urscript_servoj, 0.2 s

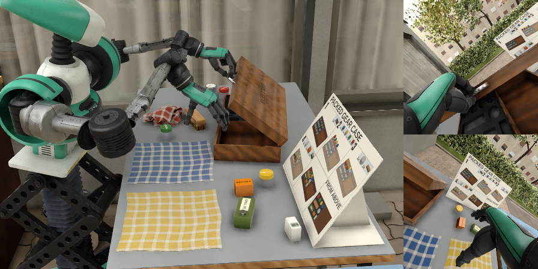R joints 100 26 -77 111 -120 97 -101, 484 7 1044, 0 0 -100, 100 0 0, 96, tips 15 -12 123, 21 106 124, 4 106 125, -13 107 122, -28 104 102. L joints -32 72 51 130 50 -51 38, 498 391 1051, 46 3 -89, -88 -6 -46, 0, tips 16 -45 122, 23 -53 124, 6 -50 123, -10 -43 56, -22 -42 51. Torso joints 234. Base. Camera 756 -1311 1702, -19 87 -46, 98 20 -3
servoj([1.7437, 0.4610, -1.3496, 1.9345, -2.1021, 1.6896, -1.7620]) # right
rq_move(0) # right
set_thumb([0.015, -0.012, 0.123]) # right
set_index([0.021, 0.106, 0.124]) # right
set_middle([0.004, 0.106, 0.125]) # right
set_ring([-0.013, 0.107, 0.122]) # right
set_little([-0.028, 0.104, 0.102]) # right
servoj([-0.5634, 1.2501, 0.8985, 2.2714, 0.8692, -0.8919, 0.6658]) # left
rq_move(255) # left
set_thumb([0.016, -0.045, 0.122]) # left
set_index([0.023, -0.053, 0.124]) # left
set_middle([0.006, -0.050, 0.123]) # left
set_ring([-0.010, -0.043, 0.056]) # left
set_little([-0.022, -0.042, 0.051]) # left
set_torso([0.234])
set_base([0.000, 0.000, 0.0000])

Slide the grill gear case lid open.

servoj([1.7433, 0.4635, -1.3489, 1.9382, -2.1015, 1.6900, -1.7608]) # right
servoj([-0.5150, 1.3823, 0.8900, 2.1783, 0.9266, -0.8878, 0.6975]) # left
set_thumb([0.017, -0.059, 0.117]) # left
set_index([0.021, -0.045, 0.121]) # left
set_middle([0.005, -0.045, 0.120]) # left
set_little([-0.022, -0.042, 0.050]) # left
set_base([0.000, 0.000, -0.0002])
